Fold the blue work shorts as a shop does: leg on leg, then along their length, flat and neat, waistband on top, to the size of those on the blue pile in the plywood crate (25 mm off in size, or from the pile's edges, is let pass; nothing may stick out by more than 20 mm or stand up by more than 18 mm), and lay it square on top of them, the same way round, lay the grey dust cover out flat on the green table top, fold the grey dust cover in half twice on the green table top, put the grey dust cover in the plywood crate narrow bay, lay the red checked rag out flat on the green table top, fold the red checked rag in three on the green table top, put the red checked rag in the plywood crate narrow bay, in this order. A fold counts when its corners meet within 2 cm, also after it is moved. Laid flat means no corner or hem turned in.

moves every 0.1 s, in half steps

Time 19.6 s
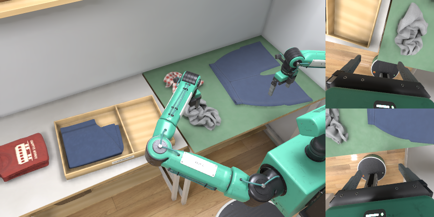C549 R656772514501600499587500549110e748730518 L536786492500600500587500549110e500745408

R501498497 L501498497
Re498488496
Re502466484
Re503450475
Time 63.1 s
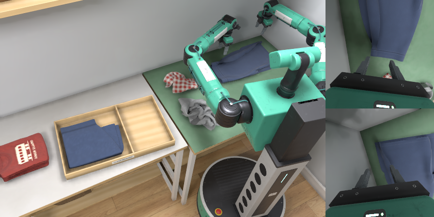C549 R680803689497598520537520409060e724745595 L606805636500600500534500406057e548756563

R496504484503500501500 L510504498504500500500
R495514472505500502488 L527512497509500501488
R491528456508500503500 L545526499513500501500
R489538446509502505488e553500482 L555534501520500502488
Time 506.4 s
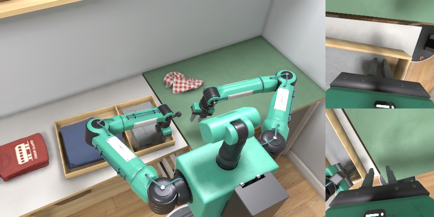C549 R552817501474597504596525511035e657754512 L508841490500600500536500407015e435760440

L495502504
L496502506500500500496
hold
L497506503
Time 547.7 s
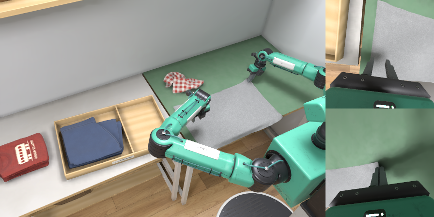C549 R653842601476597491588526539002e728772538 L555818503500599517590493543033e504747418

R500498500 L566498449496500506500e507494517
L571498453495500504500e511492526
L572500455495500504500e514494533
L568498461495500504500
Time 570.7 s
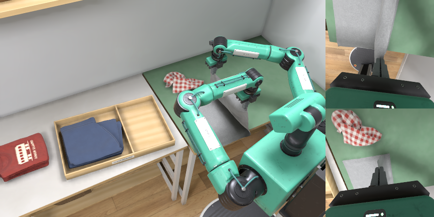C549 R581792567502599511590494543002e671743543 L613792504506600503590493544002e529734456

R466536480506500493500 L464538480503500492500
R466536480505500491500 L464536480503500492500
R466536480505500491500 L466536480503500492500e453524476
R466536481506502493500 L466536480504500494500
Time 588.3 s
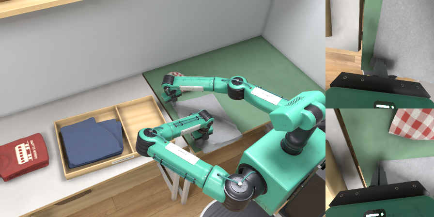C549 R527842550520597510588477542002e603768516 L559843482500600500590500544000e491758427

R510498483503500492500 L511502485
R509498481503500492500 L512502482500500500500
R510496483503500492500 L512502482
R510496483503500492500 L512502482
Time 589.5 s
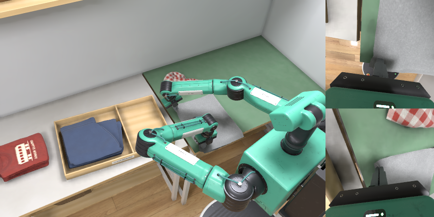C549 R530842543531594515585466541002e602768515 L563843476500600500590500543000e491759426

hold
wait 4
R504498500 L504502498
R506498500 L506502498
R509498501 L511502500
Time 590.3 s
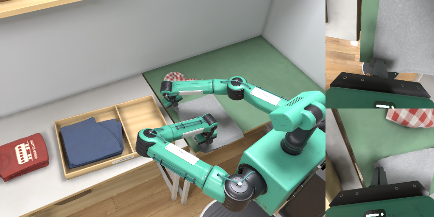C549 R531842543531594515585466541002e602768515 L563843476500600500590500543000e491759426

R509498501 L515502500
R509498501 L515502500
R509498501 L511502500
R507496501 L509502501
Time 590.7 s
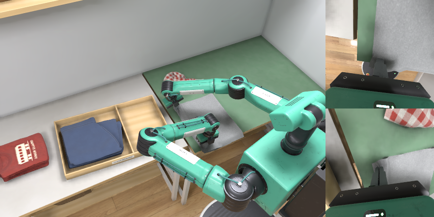C549 R532842543531594515585466541002e604767517 L565843476500600500590500543000e492759428

R507496501 L508502499
L506502500
hold
hold
hold
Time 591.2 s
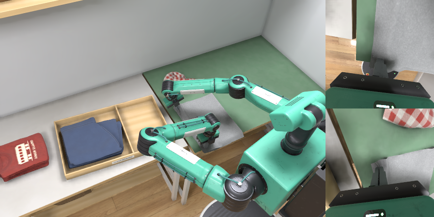C549 R532841544531594515585466541002e604767517 L566843476500600500590500543000e492759428

R501498497500500500512
R498498496
R496496495
R496494495
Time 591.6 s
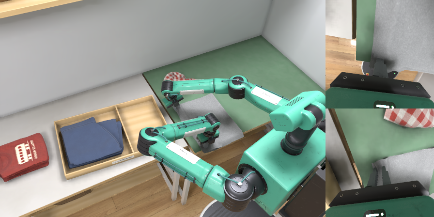C549 R532841543531594515585466541014e603767516 L566843476500600500590500543000e492759428

R493492494
R491492493501500502503 L504500498
R490488491499500503500 L504492498
R491480493498500505506 L502484499
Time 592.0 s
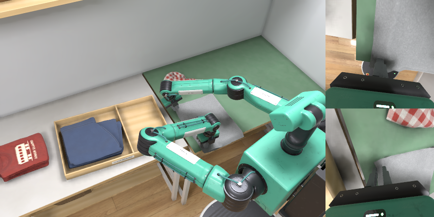C549 R530840542530594515585466541017e602767515 L566843476500600500590500543000e492759429

R493468494496500512500 L502470499
R498462494494500516506 L502460499e497472499
R504460500491500519500 L501458502
R510462502491500519504 L497462503
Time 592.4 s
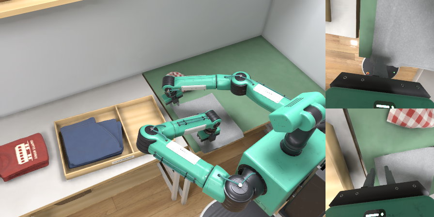C549 R528833541521597510588477542029e608764521 L566836476500600500590500543000e492754428

R516462506492500516500 L494468507
R518468508494500516500 L494474507
R518476508494500511500 L495482504
R516484506495500509500 L497488503
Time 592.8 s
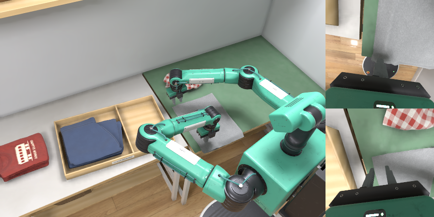C549 R531827543510599505590489543033e618761528 L564830478500600500590500544000e491751427

R510490502
R504496500499500503503
R501498497500500500500
hold
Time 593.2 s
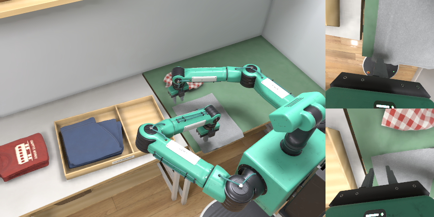C549 R532826544507600504590492543036e620760530 L564830478500600500590500544000e491751427

hold
hold
B499498495
B495493481
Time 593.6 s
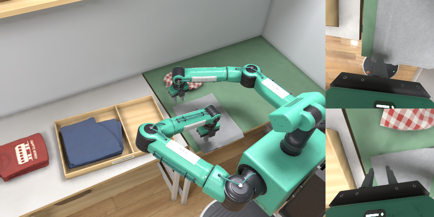C549 R534826544508600504590491542036e621760530 L565830479500600500590500543000e492751428

B490487463
B486482449
B485480443
B486482447
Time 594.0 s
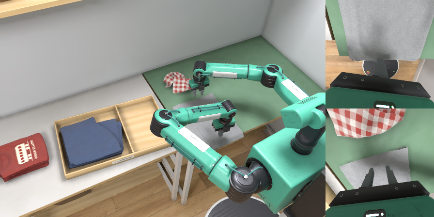C549 R568826557508600503596491528036e648760530 L589829488500600500596500529000e506751446

B490487460
B495493479
hold
hold
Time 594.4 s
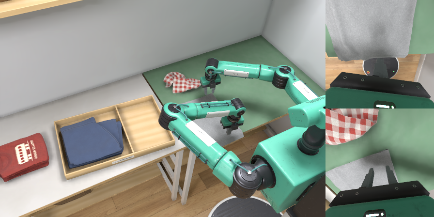C549 R579826560508600502597492523036e662760528 L597830490500600500597500524000e515751455

hold
hold
hold
hold
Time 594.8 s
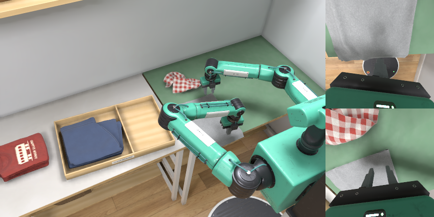C549 R580826560508600502597491523036e662760529 L597830490500600500597500524000e515751455

hold
R500498500500506500500 L481494506500506500510
R502498504501514502500 L461490516500512500500
R502498506500526504500 L433484528500522500500
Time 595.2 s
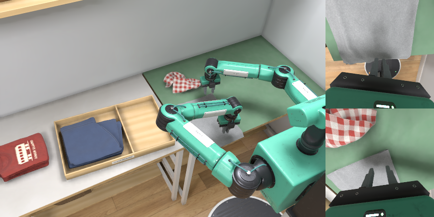C549 R579826561508600502598492516036e662760529 L591828492500600500598500518010e512750453

R501498508500534504500 L416482537500528500505
R502498510500536504500 L409480542500532500500
R502498510502536506500 L410484544500532500506
R505498511502538506500 L415486546501532502500
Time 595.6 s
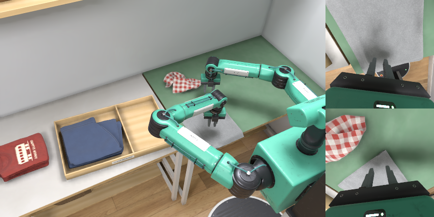C549 R580826564505600501599495490036e663761529 L572825501501600500600499495021e504749444

R505498511500538506500 L420488548501532502506e485492480
R502498510500536506500 L429490549501534502500e491494489
R504498509500536504500 L435492553503534501504e497500497
R503498507500536504500 L445496555502534499500e505506507
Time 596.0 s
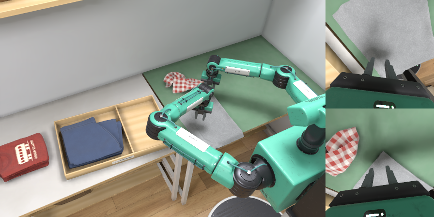C549 R580826566501600500593499464036e665761529 L557823512500600500596500472031e501748441

R505502507499536503500 L453500559500534500500
R506502508500534500500 L458502561500536500500
R505498511500534500500 L460500560500538500500
R507504506499534498500 L461506557500538500500
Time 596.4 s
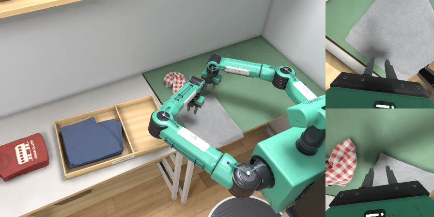C549 R581827568501600499581499442036e665763529 L548824524501600499585499447031e504750444

R506506504497532499500 L463508557499538498503e526514532
R507508506497532499500 L464512558499538498500
R506510508500534500500 L465514556500538500500
R507516506499534498500 L466520555500538500500
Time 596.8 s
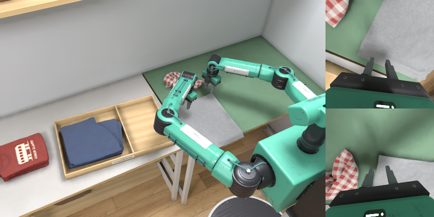C549 R581829570501600498567497426036e663763529 L541826535502600497570497429034e510753450

R507512506499532498500 L467518557500538500500
R506510504499530498500 L471518551500534500500
R506508504500528500500 L476518542502530499500
R505506502500520500500 L483514531502524499500
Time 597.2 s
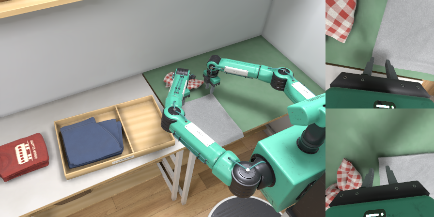C549 R582831571502600497549496413036e663764528 L534831546502600496550496414034e517759457

R504504500500514500500 L488508522500516500500
L496504510500508500500
L499500503
hold
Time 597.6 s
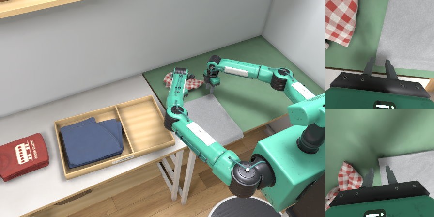C549 R583832572502600497543496410036e663765528 L532832549502600496544495410034e521760460

L501496497501500502500
R503500497 L501498497
R505504496 L499504498
R504510494 L498510501
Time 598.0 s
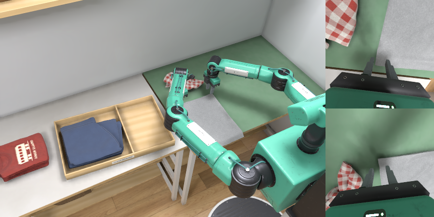C549 R583833571502600497544496410036e663765528 L532833549502600496544496410034e521760460

R506518493 L498520501
R508526492 L496526502
R507530495 L496530500
R503530497 L499528498
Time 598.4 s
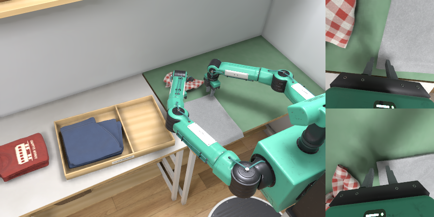C549 R584839570502600497544496410036e664768528 L531839550502600496544496410034e523764461

R501526497 L499524498
R501522497 L501520497
R501516497 L503516497
R501510497 L501510497
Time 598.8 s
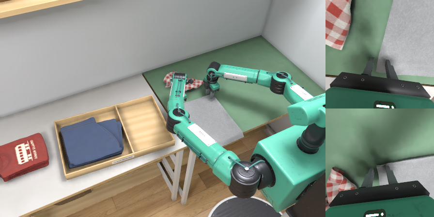C549 R584843570502600497544496410036e663770527 L531843550502600496544496410034e523767461

R501504497 L501506497
hold
R502502499
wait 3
R502504499
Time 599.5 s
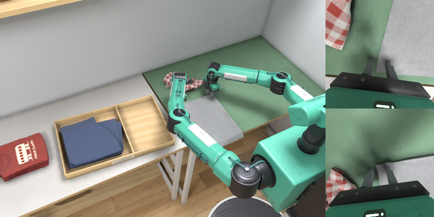C549 R584843570502600497544496410036e663771527 L531843550501600496544496410034e524767461

R502506499500500500496 L501506497500500500496
R503506497 L503508497
R502506495500500500495 L502508495499500498495
R504506494497500499500 L504506494
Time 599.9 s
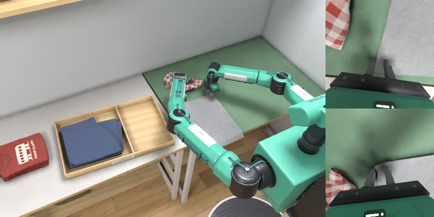C549 R584843570502600496543496410027e663771527 L531843550502600496544496410025e524767461

R502506495497500499496 L502508495497500499496
R503506492 L503508492
R503506492500500500495 L503508492497500499496
R503506492 L505508491
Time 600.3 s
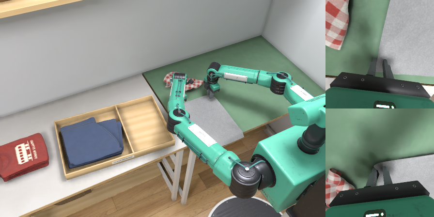C549 R584843569503600495543495410018e663771527 L532843549502600495544494410018e524767461

R503506492497500499495 L505508491497500499494
R505506491 L504508490
R505506491497500499495 L504508490497500499495
R504506490 L504508490
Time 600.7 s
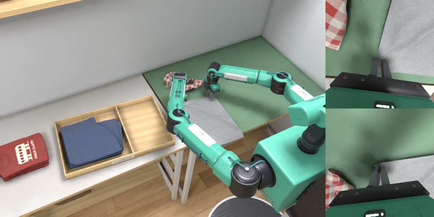C549 R585843569503600494543494410009e663771527 L532843548503600494544494410011e523767461

R504506490497500499497 L504508490497500499496
R506506489 L504508490
R507506491 L502508490498500501495
R507506491 L504508488
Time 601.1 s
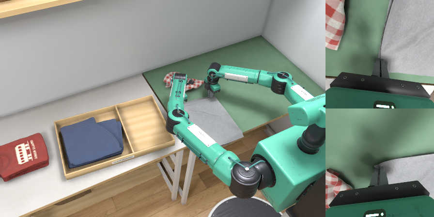C549 R585843568503600494543493410004e664771528 L532842548503600494543493410002e523767461

L504508488499500498500
R505508491
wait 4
R504504494 L501506493
R504500494 L501502493
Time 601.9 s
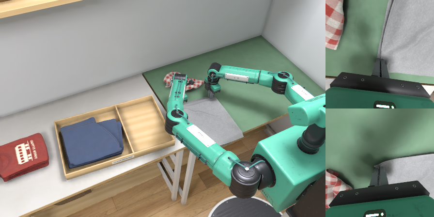C549 R585843567503600494543493410004e665771528 L533842547503600494543494410002e522767460

R502496495 L501496493496500500500
R503490497497500499500 L500492496
R501488497497500499495 L501490497497500499500
R500490500497500497500 L501492497497500499500
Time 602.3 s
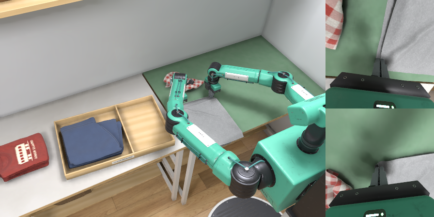C549 R586842567504600492543492410002e665770528 L533842547504600492543491410002e522767460

R498494501495500498500 L499496498495500498500
R499496503495500498500 L498498501495500498500
R499498507495500498500 L501498502495500498500
R497498508494500496500 L501498502495500498500
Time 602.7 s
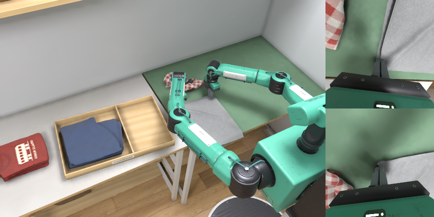C549 R585842568505599489543487411002e660770526 L532841547506599489543487411002e525767462

R497498508495500498500 L498498501495500498500
R496498506495500498500 L498498501495500498500
R500498504 L501498502
R501498502 L500498500497500499500
